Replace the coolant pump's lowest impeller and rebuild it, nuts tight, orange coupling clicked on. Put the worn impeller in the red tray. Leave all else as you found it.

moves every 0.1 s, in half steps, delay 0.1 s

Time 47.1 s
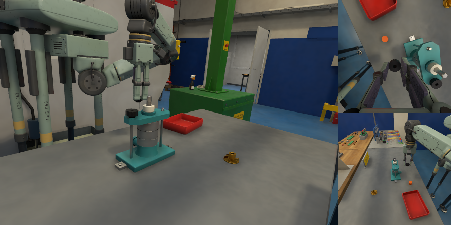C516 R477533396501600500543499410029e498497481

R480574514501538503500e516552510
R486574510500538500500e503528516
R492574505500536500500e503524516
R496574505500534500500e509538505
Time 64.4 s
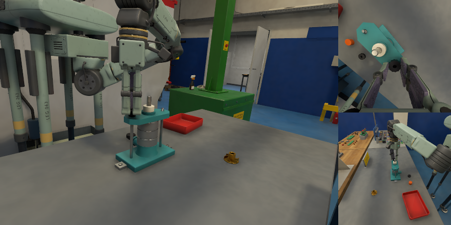C516 R480531360500600500520500402029e500489446

R500500500500410500500
R500500500500454500500
hold
hold
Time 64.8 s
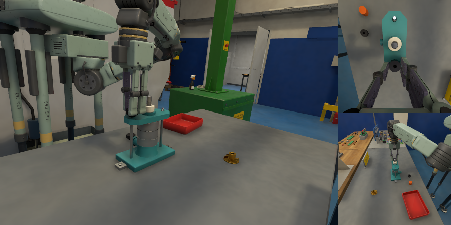C516 R480531360500600500574500432029e499487446

R500500500500500500510
R500500500500500500507
hold
hold
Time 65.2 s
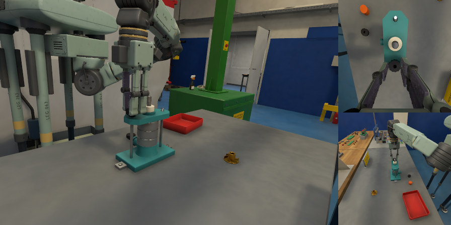C516 R480531360500600500574500432037e499487446

R500500500500508500500
R500500500500546500500e514526492
R500500500500588500500
R501502498500610500500
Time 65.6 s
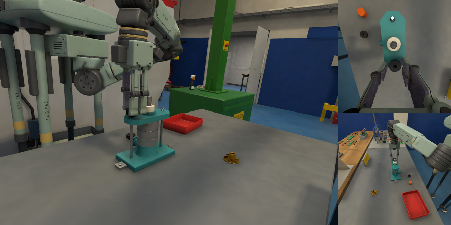C516 R480531360500600500563500423036e500489446

R500500500500616500500
R500500500500612500500e510528489
R500500500500614500500e505516493
R500500500500612500500e501504498
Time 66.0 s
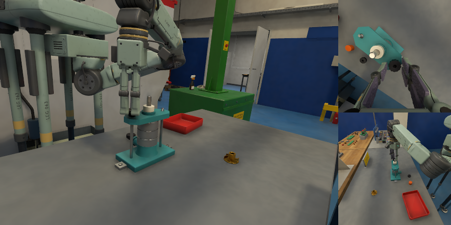C516 R480531360500600500487500401036e503497442

R500500500500616500500e501502498
R500500500500612500500e497492501
R500500500500612500500
R500500500500612500500e500500500
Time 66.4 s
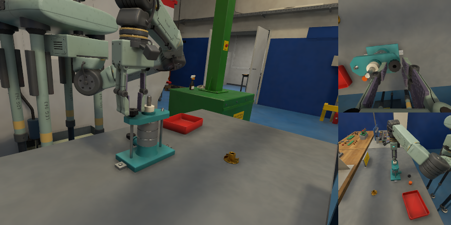C516 R480531360500600500412500452036e504499442

R500500500500614500500e499496502
R500500500500614500500e497492503
R500500500500614500500e501504498
R500500500500616500500e500500500
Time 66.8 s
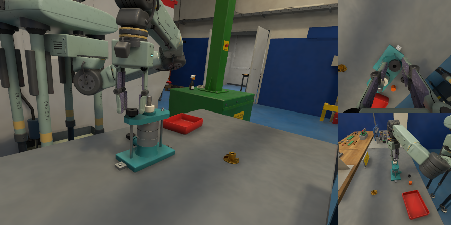C516 R480531360500600500402500522036e503498442

R500500500500616500500e499494504
R500500500500612500500e499498502
R500500500500614500500e500502500
R500500500500614500500e503506499
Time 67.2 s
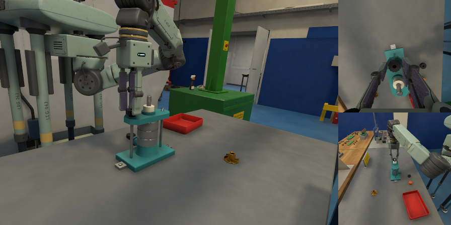C516 R480531360500600500451500587036e503498442

R500500500500616500500e501502498
R500500500500614500500e501502498
R500500500500614500500e497494501
R500500500500612500500e501502498
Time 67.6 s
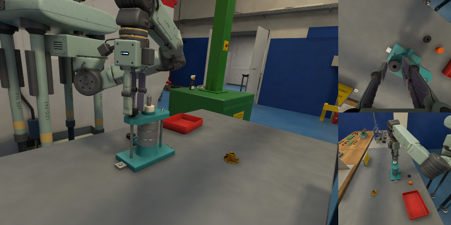C516 R480531360500600500533500594036e504498442

R500500500500606500500e499496502
R500500500500566500500e496490505
R500500500500526500500
hold
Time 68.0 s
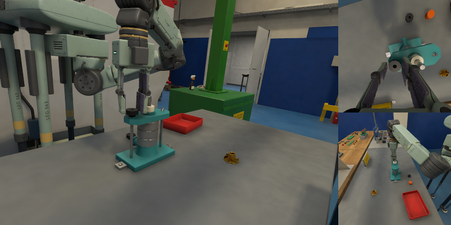C516 R480531360500600500587500550036e503497443

R500500500500500500463
hold
hold
hold
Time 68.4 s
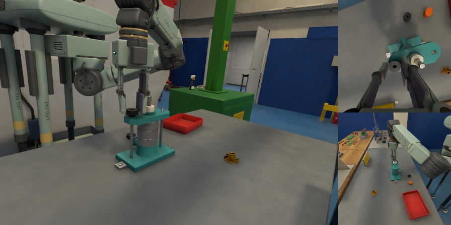C516 R480531360500600500587500549030e503497443

hold
hold
hold
hold
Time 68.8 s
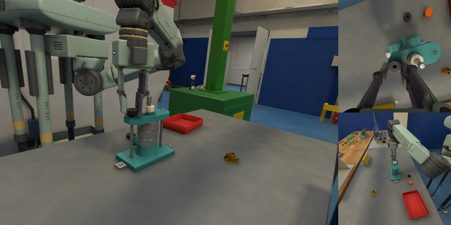C516 R480531360500600500587500550029e503497443

R500500500500492500500
R500500500500454500500
R500500500500412500500
R500500500500390500500
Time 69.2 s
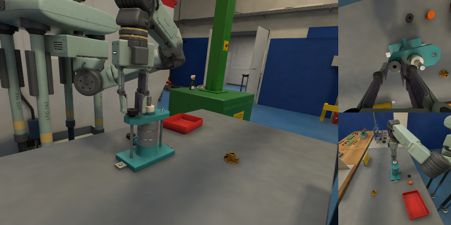C516 R480531360500600500574500568029e502494444

R500500500500384500500e490474511
R500500500500384500500e494486506
R500500500500386500500e499498502
R500500500500386500500e497494503
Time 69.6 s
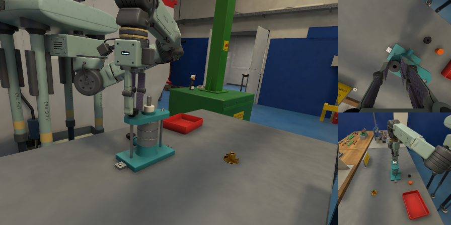C516 R480531360500600500499500600029e500490445

R500500500500388500500e499496504
R500500500500386500500e499498502
R500500500500386500500e499498502
R500500500500384500500e502502501
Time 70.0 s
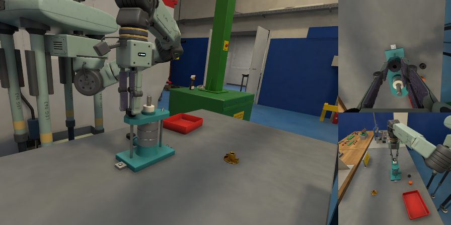C516 R480531360500600500426500567029e500489446

R500500500500386500500e499500502
R500500500500384500500e499500502
R499500502500386500500e502504501
R500500500500386500500e499498502
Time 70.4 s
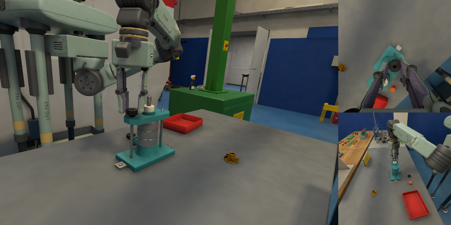C516 R480531360500600500401500489029e500489446

R500500500500386500500e502502501
R498500499500384500500e505508498
R498500499500386500500e500500500
R498500499500386500500e497498501
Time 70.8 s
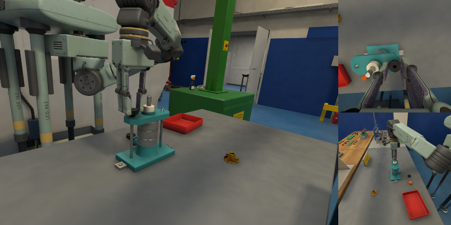C516 R480531360500600500433500426029e500490445

R498500499500388500500e497494503
R498500499500388500500e500500500
R498500499500384500500e500498500
R498500499500386500500e500500500
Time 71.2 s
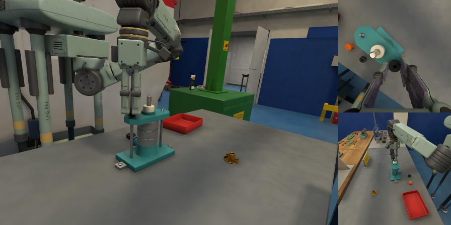C516 R480531360500600500511500401029e500489446

R498500499500394500500
R498500499500434500500e492484504
R500500500500474500500
hold
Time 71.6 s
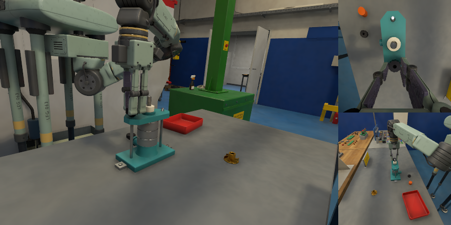C516 R480531360500600500573500432029e499487446

hold
R498500499500500500510
R498500499500500500507
R501500498
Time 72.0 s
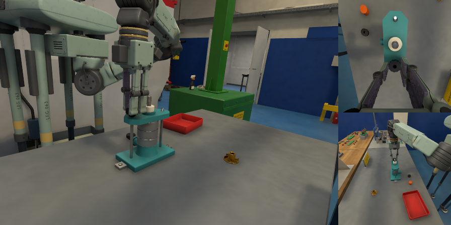C516 R480531360500600500574500432031e499487446

hold
R502500501500508500500
R500500500500546500500
R500500500500588500500
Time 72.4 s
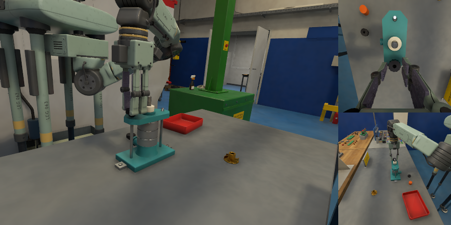C516 R480530360500600500572500431036e499487446

R500500500500610500500e521548482
R500500500500614500500
R500500500500616500500
R500500500501616498500e505516491
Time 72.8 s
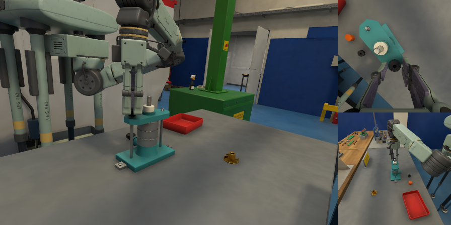C516 R480530360500600500497500400036e503498442

R500502500501612498500e501504498
R499500502500614500500e499498502
R500500500500614500500e499494504
R500500500500612500500e500498500
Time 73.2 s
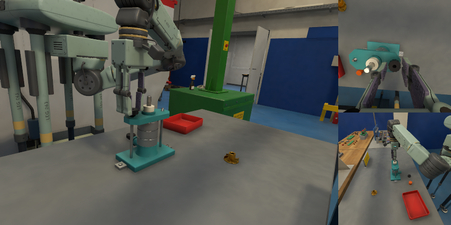C516 R480530360500600500431500428036e504498442

R500500500500614500500e500500500
R500500500500612500500e501504498
R500500500500616500500e497494501
R500500500500614500500
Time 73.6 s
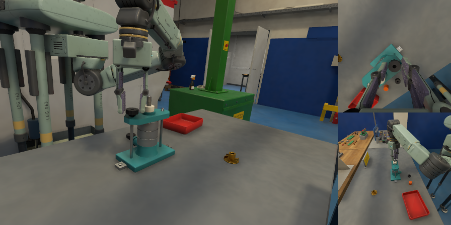C516 R480530360500600500400500502036e504498442

R500500500501614498500e500498500
R500502500500612500500e499496502
R500500500500612500500e497492503
R500500500500614500500e501504498
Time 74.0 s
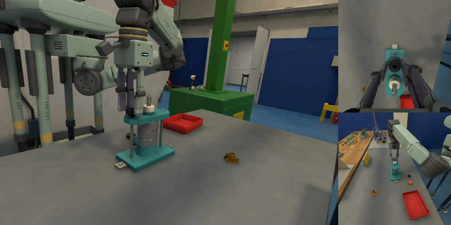C516 R480531360500600500434500575036e503498442

R500500500500614500500e500500500
R500500500500614500500e501502498
R500500500500614500500e500500500
R500500500500616500500e498496499
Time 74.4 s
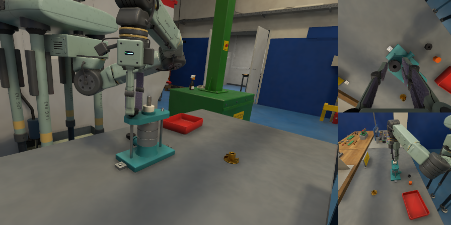C516 R480531360500600500521500598036e504498442

R500500500500616500500e500500500
R500500500500608500500e501504498
R500500500500566500500
hold
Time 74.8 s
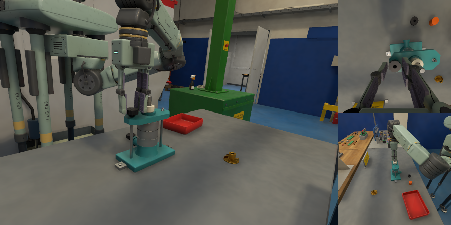C516 R480531360500600500581500559036e504498442

hold
R500500500500500500463
hold
hold
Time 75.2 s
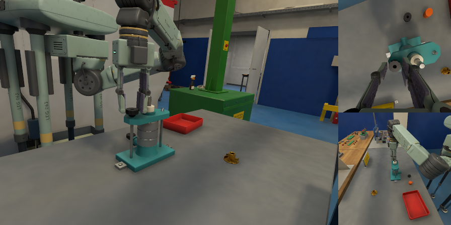C516 R480531360500600500587500550034e504499442

hold
hold
hold
hold
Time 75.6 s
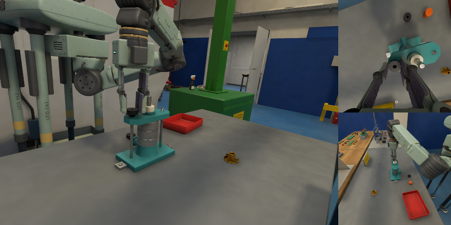C516 R480531360500600500587500550030e504499442

hold
R500500500500492500500
R500500500500454500500
R500500500500412500500
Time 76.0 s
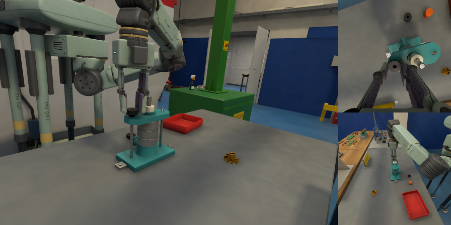C516 R480531360500600500586500551029e504499442

R500500500500390500500e481450518
R500500500500386500500
R500500500500386500500e491478507
R500500500500388500500e501504498
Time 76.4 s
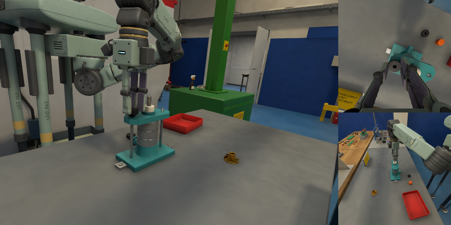C516 R480531360500600500530500596029e500490446

R500500500500384500500e500502500
R500500500500388500500e501502498
R500500500500386500500e500500500
R500500500500384500500e500500500
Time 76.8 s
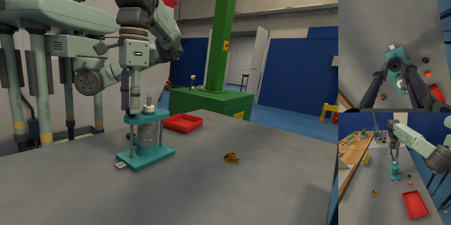C516 R480530360500600500450500587029e500490445

R500500500500384500500e502502501
R500500500500386500500e499498502
R500500500500388500500e502502501
R500500500500388500500e500500500
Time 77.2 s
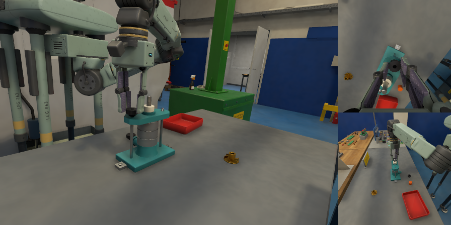C516 R480530360500600500402500520029e500490445

R500500500500386500500e500502500
R500500500498386499500e497494503
R498500499500384500500e497494503
R498500499500386500500e500498500
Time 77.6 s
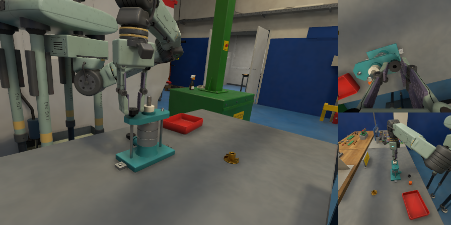C516 R480530360500600500419500441029e500489445

R498500499500388500500e503504499
R500500500500386500500e503506499
R500500500500386500500e497496501
R500500500500386500500e497496501
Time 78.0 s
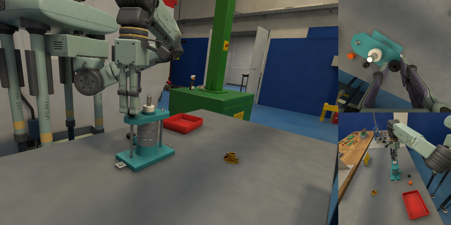C516 R480530360500600500490500401029e500490445

R498500499498386499500e494488504
R498500499500392500500e497496501
R500500500500432500500
hold
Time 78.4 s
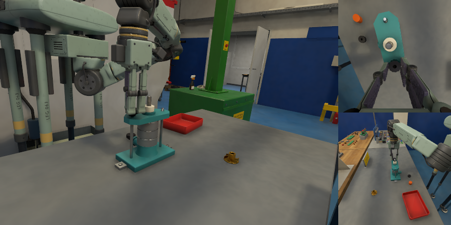C516 R480530360500600500565500424029e499488446

hold
hold
R500500500500500500510
R500500500500500500507
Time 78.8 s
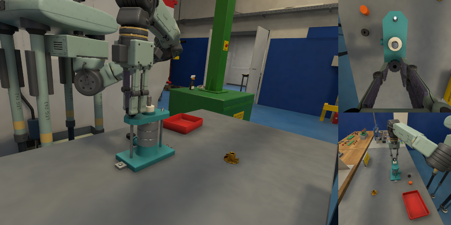C516 R480530360500600500573500432029e499488446

hold
hold
R500500500500524500500e508516495
R500500500500568500500
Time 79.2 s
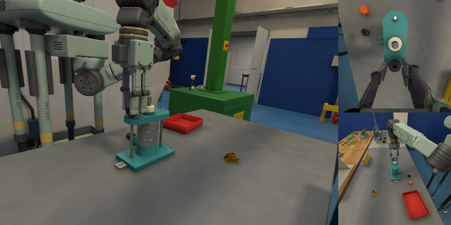C516 R480530360500600500572500431036e499488446

R499500497500602500500
R500500500500612500500
R500500500500616500500
R500500500500616500500e507518492
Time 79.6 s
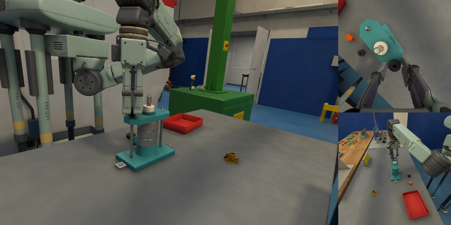C516 R480530360500600500508500400036e502495443

R500500500501614498500e501502498
R500500500501614498500e500500500
R500502500500614500500e499494504
R500500500500614500500e502502501
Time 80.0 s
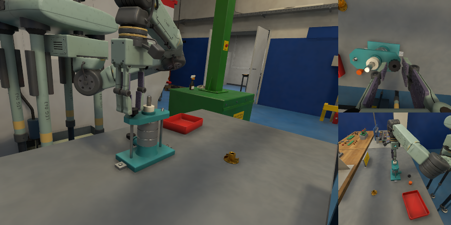C516 R480530360500600500431500428036e503498442

R500500500500612500500e499500502
R500500500500614500500e500502500
R500500500500614500500e499494504
R500500500500616500500e503504499
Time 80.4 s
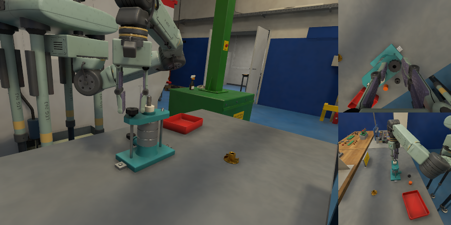C516 R480530360500600500401500512036e503497442

R500500500500614500500e500500500
R500500500500614500500e498498499
R500500500500614500500e497496501
R500500500500614500500e501502498
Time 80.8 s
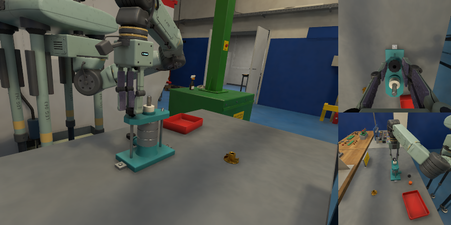C516 R480530360500600500443500582036e503498442

R502500501500614500500e501502498
R500500500501612498500e501504496
R500500500501616498500e501502498
R500500500500614500500e499494504
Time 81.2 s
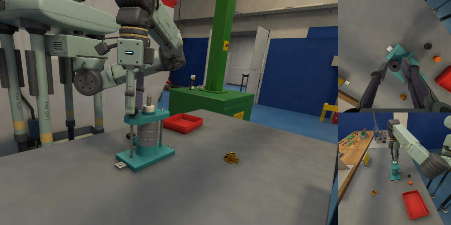C516 R480530360501600500512500599036e504498442

R500500500500614500500e500502500
R500500500500612500500e500500500
R500500500500590500500e498496499
R500500500500546500500
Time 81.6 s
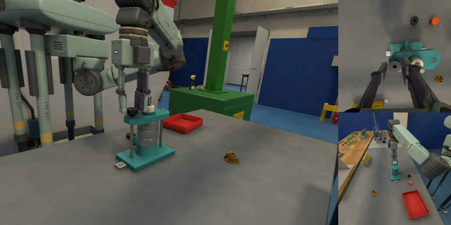C516 R480530360500600500584500554036e503498442

hold
R500500500
R500500500500500500463
hold
R500500500
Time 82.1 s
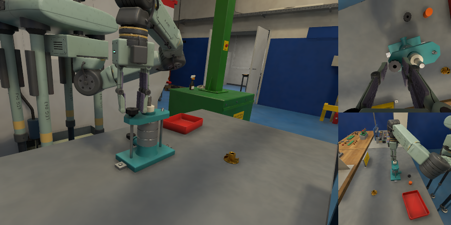C516 R480530360500600500587500550036e503498442

hold
hold
hold
hold
